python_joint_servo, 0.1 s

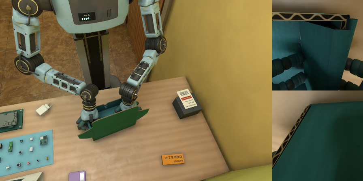R joints 8 24 -47 99 -8 -78 -36, 447 -171 9, 47 -23 -85, 11 97 -21, 4, tips 19 -10 108, 19 11 104, -19 12 105, -19 -8 110. L joints 29 13 -58 83 24 -85 -36, 438 51 10, 12 3 -99, -3 100 3, 32, tips 19 22 109, 19 -26 110, -19 -26 111, -19 21 109. Torso joints 757. Base. Camera 767 -147 915, -43 28 -86, 39 92 11
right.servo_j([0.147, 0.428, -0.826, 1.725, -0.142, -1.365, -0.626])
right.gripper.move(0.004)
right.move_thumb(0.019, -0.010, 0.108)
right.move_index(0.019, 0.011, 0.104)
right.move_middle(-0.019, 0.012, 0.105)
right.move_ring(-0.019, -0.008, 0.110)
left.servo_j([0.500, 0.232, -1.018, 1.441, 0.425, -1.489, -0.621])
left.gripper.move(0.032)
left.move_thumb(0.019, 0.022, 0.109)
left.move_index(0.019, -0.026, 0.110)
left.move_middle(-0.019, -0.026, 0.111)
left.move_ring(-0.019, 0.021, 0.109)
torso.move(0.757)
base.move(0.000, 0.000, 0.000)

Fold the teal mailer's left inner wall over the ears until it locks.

right.servo_j([0.147, 0.428, -0.828, 1.724, -0.146, -1.362, -0.625])
right.gripper.move(0.000)
right.move_thumb(0.019, -0.007, 0.106)
right.move_index(0.019, 0.007, 0.102)
right.move_middle(-0.019, 0.007, 0.102)
right.move_ring(-0.019, 0.000, 0.104)
left.servo_j([0.463, 0.276, -1.076, 1.533, 0.274, -1.444, -0.530])
left.gripper.move(0.031)
left.move_thumb(0.019, 0.021, 0.108)
left.move_index(0.019, -0.023, 0.109)
left.move_middle(-0.019, -0.024, 0.110)
left.move_ring(-0.019, 0.016, 0.108)
